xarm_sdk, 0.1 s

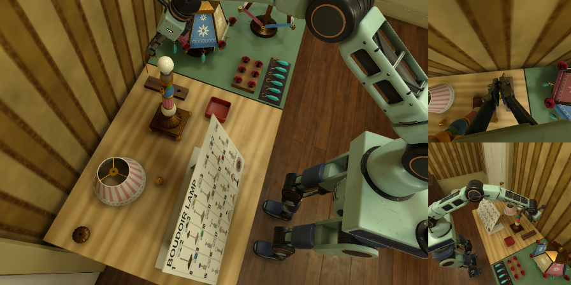R 775 -211 234, 49 8 -87, 15 -99 -1, 4. Base. Camera 457 373 929, 3 -43 -90, -95 -30 11
arm.set_servo_cartesian([774.9, -211.1, 234.3, -179.5, -29.6, 8.3])
arm.set_gripper_position(24)
base.move(0.0, 0.0, 0.0)

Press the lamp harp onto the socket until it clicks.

arm.set_servo_cartesian([773.4, -197.4, 260.1, -179.5, -29.6, -1.3])
arm.set_gripper_position(1)
